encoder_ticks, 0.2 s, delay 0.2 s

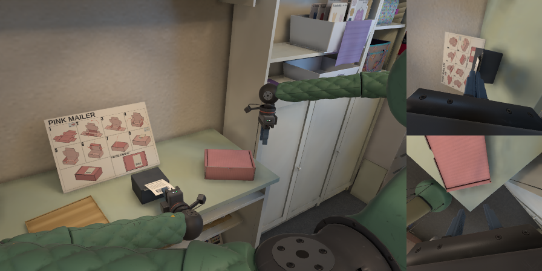R joints 103 45 -113 94 107 -78 -21, 814 -263 155, -14 7 -99, 89 -42 -16, 43. L joints 75 58 -111 131 -24 -79 18, 701 236 105, 99 3 -16, -16 -1 -99, 0. Torso joints 646. Base. Camera -65 473 782, 78 -39 -49, -42 -91 4
3216,2559,757,3115,3264,1164,1808,43,2903,2709,785,3541,1774,1149,2252,0,646,0,0,2048

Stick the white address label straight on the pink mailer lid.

3215,2558,757,3113,3264,1164,1807,43,2921,2649,799,3561,1802,1156,2215,0,647,0,0,2047
